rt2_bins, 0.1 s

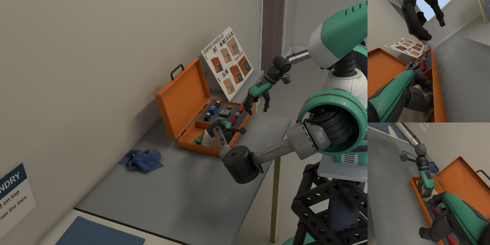R 383 -212 938, 0 0 -100, 81 58 0, 52, tips 15 13 125, 24 81 126, 6 80 125, -10 40 66, -21 39 59. L 488 -110 820, 4 -28 -96, -18 94 -28, 1, tips 16 -42 121, 23 -57 124, 6 -59 123, -10 -42 56, -22 -42 51. Base. Camera -53 1327 1838, 40 -76 -51, -90 -43 -6

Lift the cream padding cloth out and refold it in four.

0 128 128 128 128 128 128 116 128 128 128 128 128 128 128 128 128 128 128 128 128 128 128 128 128 129 128 128 128 255 128 128 128 127 129 128 129 129 128 128 128 128 128 128 128 128 128 128
